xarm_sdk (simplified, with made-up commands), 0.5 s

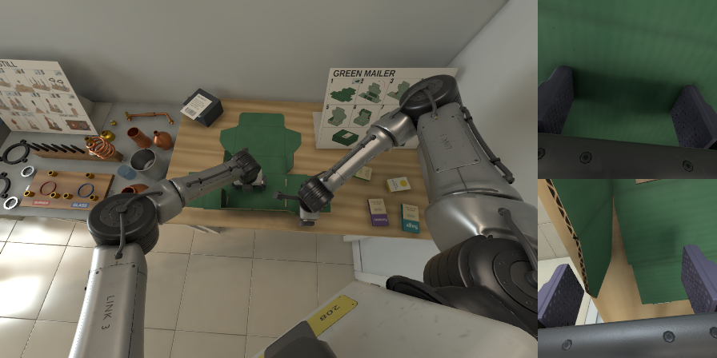R 272 -215 832, 0 0 -100, 83 -55 0, 94. L 462 -101 795, 0 0 -100, -55 -84 0, 94. Base. Head -31 69. Camera 208 -29 1516, 31 -19 -93, -52 -85 0
right.set_servo_cartesian([272.2, -215.4, 832.4, -179.9, 0.0, 56.5])
right.set_gripper_position(850)
left.set_servo_cartesian([462.4, -100.7, 795.1, 179.9, 0.1, -33.3])
left.set_gripper_position(849)
base.move(0.0, 0.0, 0.0)
head.move(-31.4, 68.8)

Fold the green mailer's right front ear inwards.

right.set_servo_cartesian([319.4, -247.7, 827.9, -179.9, -0.1, 56.5])
left.set_servo_cartesian([462.4, -99.9, 791.0, 179.9, 0.1, -33.3])
left.set_gripper_position(850)
base.move(-0.2, 0.1, 0.0)
